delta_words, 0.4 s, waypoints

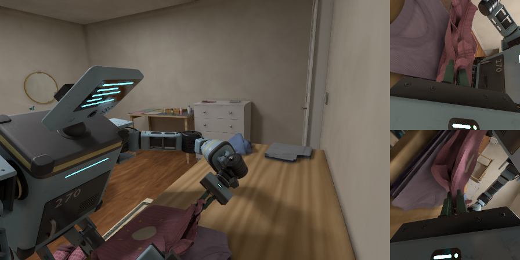R -95 429 439, -10 48 87, -67 -68 30, 8. L -12 426 634, -71 51 -48, -68 -68 28, 8. Base. Camera 1333, -1 24 97, 100 4 0

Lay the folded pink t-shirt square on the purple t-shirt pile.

R right 10 down 10 near 5 tipaway 0 open 1 L right 11 down 10 near 4 tipaway 0 close 2 B499500500
